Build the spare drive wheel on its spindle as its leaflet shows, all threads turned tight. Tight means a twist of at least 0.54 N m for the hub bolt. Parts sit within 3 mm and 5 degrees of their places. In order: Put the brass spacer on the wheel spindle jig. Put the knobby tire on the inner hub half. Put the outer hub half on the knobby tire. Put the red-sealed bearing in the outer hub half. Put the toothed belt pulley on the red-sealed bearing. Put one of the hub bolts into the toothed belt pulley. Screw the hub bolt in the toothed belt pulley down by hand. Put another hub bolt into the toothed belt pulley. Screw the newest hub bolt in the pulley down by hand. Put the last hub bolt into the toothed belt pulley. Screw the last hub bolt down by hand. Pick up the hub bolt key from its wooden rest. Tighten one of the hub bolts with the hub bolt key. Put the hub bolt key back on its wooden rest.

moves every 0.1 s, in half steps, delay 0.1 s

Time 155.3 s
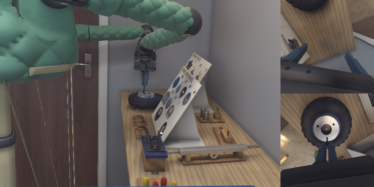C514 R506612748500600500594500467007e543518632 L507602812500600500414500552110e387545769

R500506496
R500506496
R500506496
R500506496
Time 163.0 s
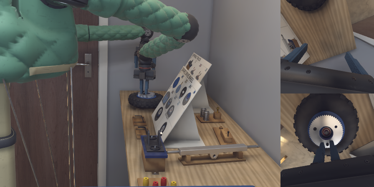C514 R506623748500600500599500484015e540523633 L507602812500600500414500552110e387545769

R499496497500480500500
hold
R500498496500500500485
hold
R499496497
hold
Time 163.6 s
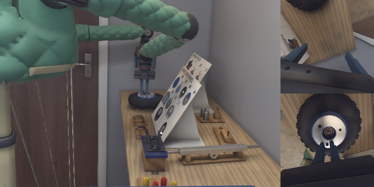C514 R506623748500600500600500494015e540523633 L508602812500600500414500552110e387545769

hold
hold
hold
hold
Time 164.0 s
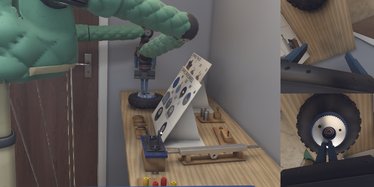C514 R506623748500600500600500493007e540523633 L508602812500600500414500552110e387545769

hold
hold
R499496497502544501500
R499496497502586501500e486522507
R499496497500600500500
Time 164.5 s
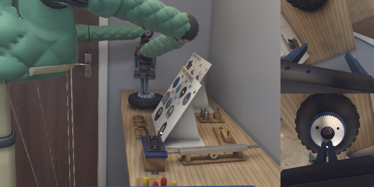C514 R506623748500600500592500462007e541524632 L508602812500600500414500552110e387545769

R497498497500600500500
R497498497500602500500e483522508
R497498497500600500500
R497498497500602500500
